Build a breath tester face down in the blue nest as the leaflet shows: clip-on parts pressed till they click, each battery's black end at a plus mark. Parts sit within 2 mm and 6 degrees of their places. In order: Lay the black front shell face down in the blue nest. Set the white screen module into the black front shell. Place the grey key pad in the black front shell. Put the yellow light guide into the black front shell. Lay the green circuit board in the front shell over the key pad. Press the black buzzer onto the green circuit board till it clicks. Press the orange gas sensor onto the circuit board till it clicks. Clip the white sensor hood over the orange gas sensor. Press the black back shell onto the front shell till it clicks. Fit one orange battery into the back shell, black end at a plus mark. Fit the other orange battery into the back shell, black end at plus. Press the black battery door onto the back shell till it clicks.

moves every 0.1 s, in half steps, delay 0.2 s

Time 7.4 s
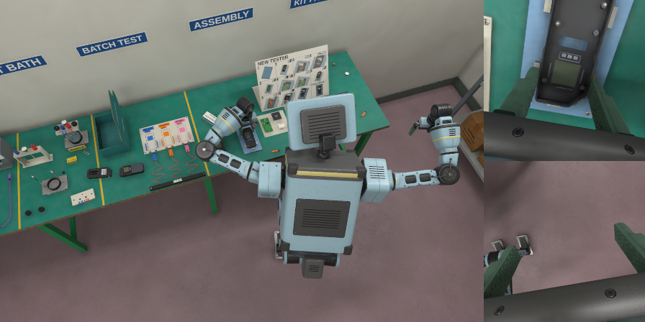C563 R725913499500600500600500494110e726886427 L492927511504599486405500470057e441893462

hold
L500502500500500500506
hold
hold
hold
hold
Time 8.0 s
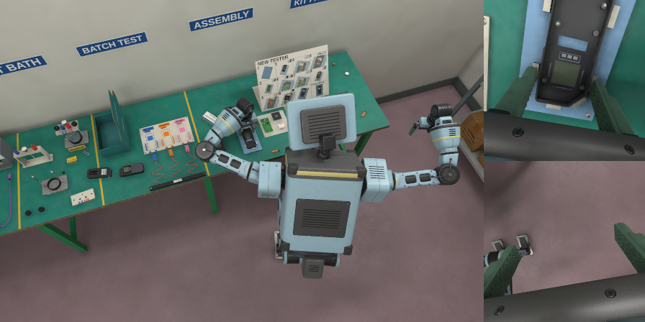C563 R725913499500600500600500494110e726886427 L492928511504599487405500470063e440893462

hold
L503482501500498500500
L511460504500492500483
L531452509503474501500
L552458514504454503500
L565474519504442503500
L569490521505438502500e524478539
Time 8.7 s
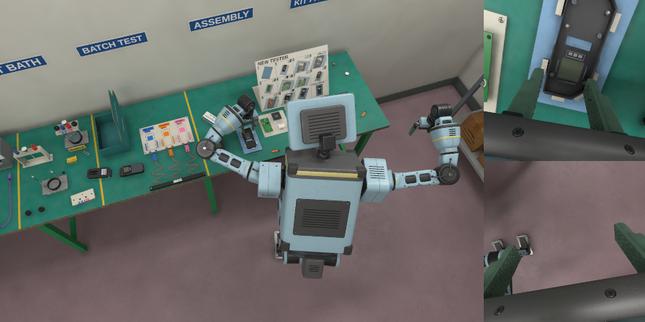C563 R725913499500600500600500494110e726886427 L495921512505599488408500461046e442891465

L570498519506436504500e527478540
L570500519504436504500e530476543
L568502520502436504500
L568500520504436503500
L567500518503436505500
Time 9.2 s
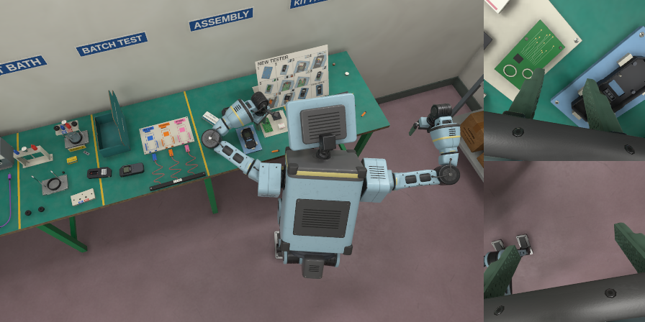C563 R725913499500600500600500494110e726885427 L514918516506600495444500417046e449885477

L567500518503436505500
L567502518502436504500
L566506516500438504500e552472541
L556514514500448504500
L544518512499460503500
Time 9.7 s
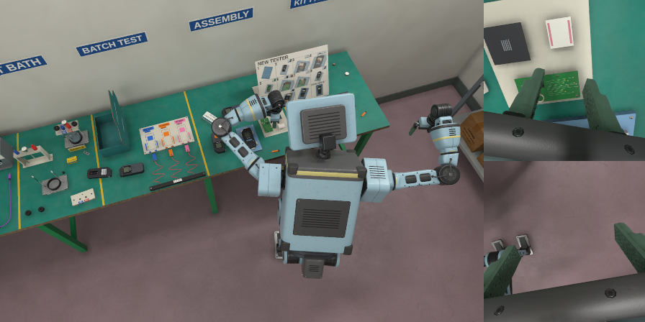C563 R725913499500600500600500494110e726885427 L532918521503600500500500400046e462880490

L523512506500476500500
hold
hold
hold
L498520501
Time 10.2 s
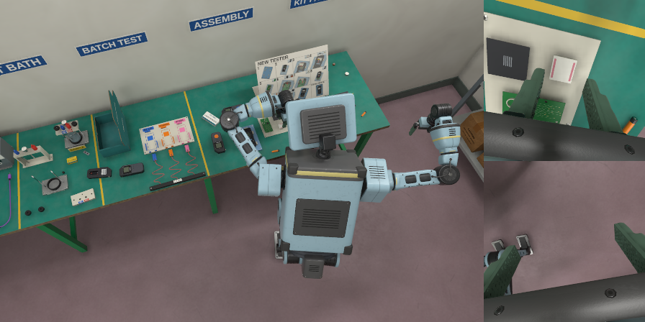C563 R725913499500600500600500494110e726886427 L542921523500600500531500405046e470877496

L497540504
L496542502
L498532501
L500518500
hold
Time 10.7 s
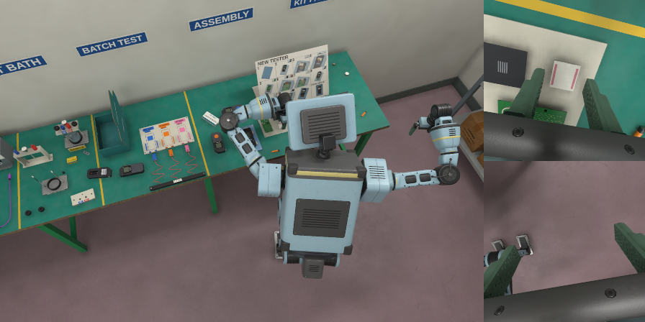C563 R725913499500600500600500494110e726886427 L541927524500600500531500405046e469880496

hold
L500500500500500500483
hold
hold
L500500500500500500497
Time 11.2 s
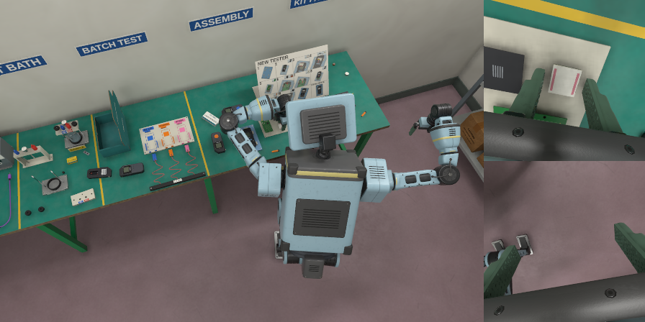C563 R725913499500600500600500494110e726886427 L541929524500600500530500405039e469881496

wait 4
L500482500
L495462498
L474448493
L450448485
L428464476e448492450
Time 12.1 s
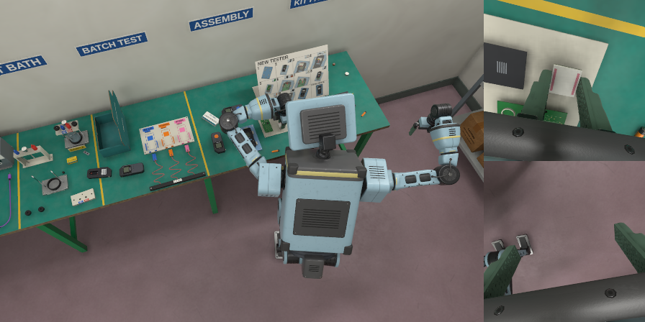C563 R725913499500600500600500494110e726886427 L541925524500600500530500405030e469880496

L414484471e438506439
L409496470498500501500e436518434
L407500471e441522431
L407500471e445520427
L407504471
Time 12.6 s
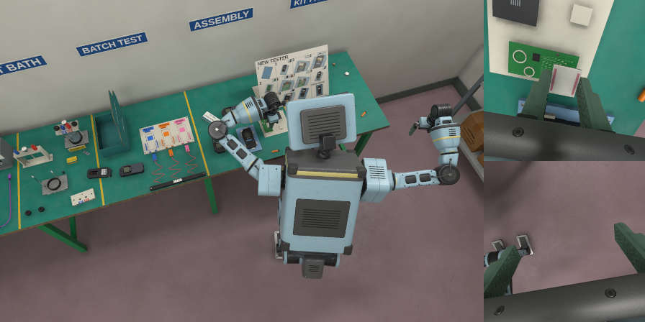C563 R725913499500600500600500494110e726886427 L521918518501600500531500405030e454880482

L411512473
L418524474
L444530481
L468532489
L487522496
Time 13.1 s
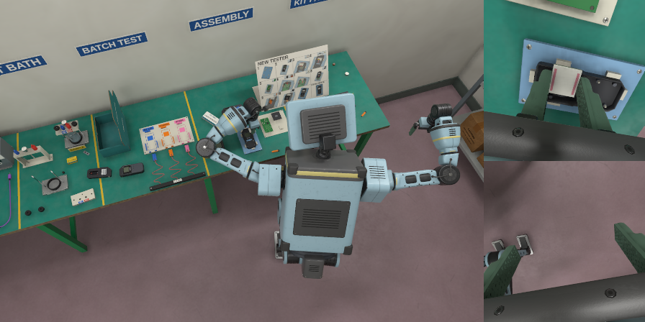C563 R725913499500600500600500494110e726885427 L497920511501600500530500405030e441888462

hold
hold
hold
hold
L500508500
L500516500
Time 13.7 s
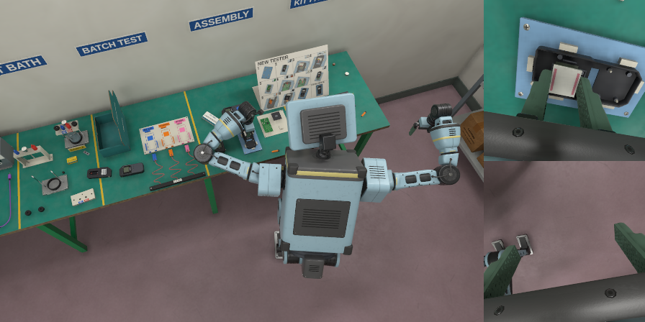C563 R725913499500600500600500494110e726885427 L493925509500600500530500405030e439891457

L500516500
L500514500
hold
hold
hold
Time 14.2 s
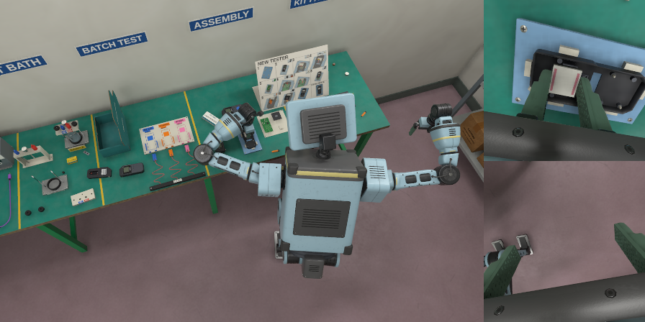C563 R725913499500600500600500494110e726885427 L493928509500600500531500405030e439892457

L500500500501500502505
hold
hold
hold
L500490500
L500470500
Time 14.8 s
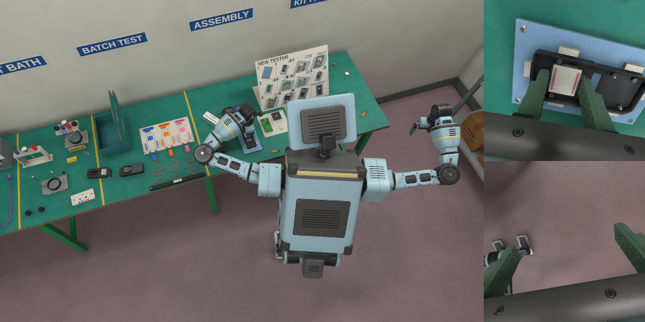C563 R725913499500600500600500494110e726885427 L493928509500600500531500405035e439892457

L484458495
L453458486500502500500
L424468478499506498500
L408482472500506500500
L408490472498506501500
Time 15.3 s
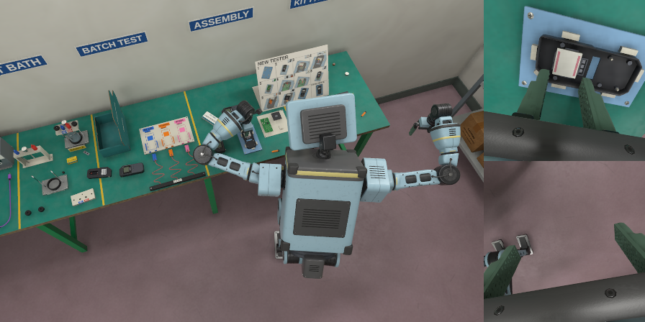C563 R725913499500600500600500494110e726885427 L488921508500600500530501405035e438891454

L416494475498506501500
L427494479
L435494481501504502500
Re498500501 L442494482499504503500e498500465
L445494483499504503500e501492466
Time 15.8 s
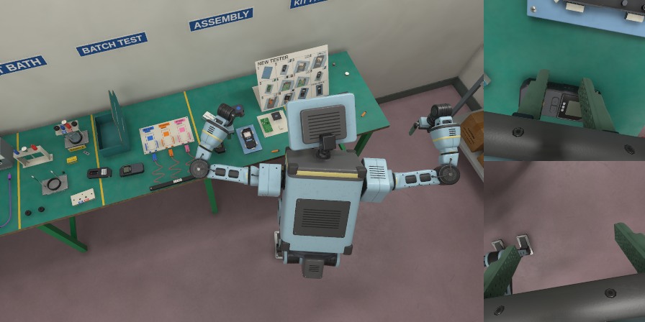C563 R725913499500600500600500494110e726885427 L465917501500600500525500403035e435896438

L445494483e502492468
L433488478499504503500e504486462
L416482471499506507500e504474455
L408472463497508513500e506464454
L408462459497508517500e509458455
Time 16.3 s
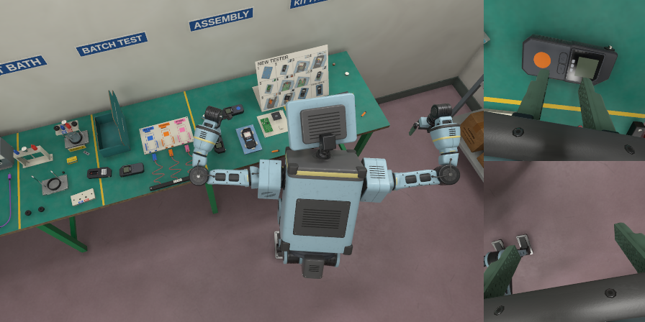C563 R725913499500600500600500494110e726886427 L449915497499600500521500402035e434894429

L411454457496508522500e512454456
L417446454495508525500e517442458
L420440453495510530500e525428452
L422436452496510533500e536418446
L428436454496510533500e544412449
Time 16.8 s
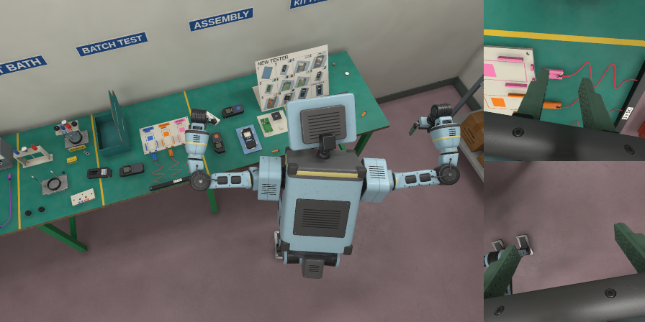C563 R725913499500600500600500494110e726886427 L424905486483599498514500401035e437882417

L435440459496508529500e549416455
L452454470497506521500e538442470
L470472481498504514500
L487488491
L494496496501500502500
